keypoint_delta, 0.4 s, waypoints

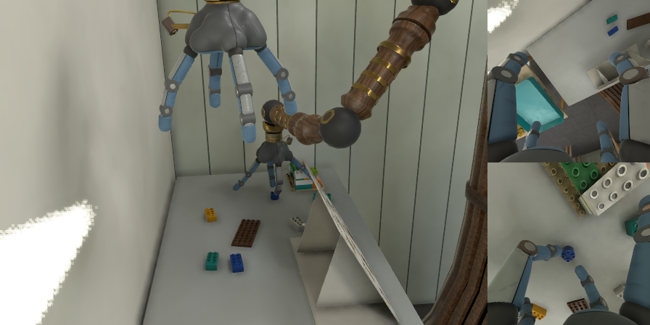R 81 722 1580, 0 100 0, 18 0 -98, 45, tips 0 -32 178, 146 0 158, 0 32 178, -143 0 160. L -34 218 783, 0 100 0, -29 0 96, 195, tips 0 110 179, 110 0 179, 0 -110 179, -110 0 179. Camera 769, -2 37 93, 100 5 0

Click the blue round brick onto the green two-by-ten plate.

R500519501499500504500500495t500500499i500500500m500500500r496500496 L500500500
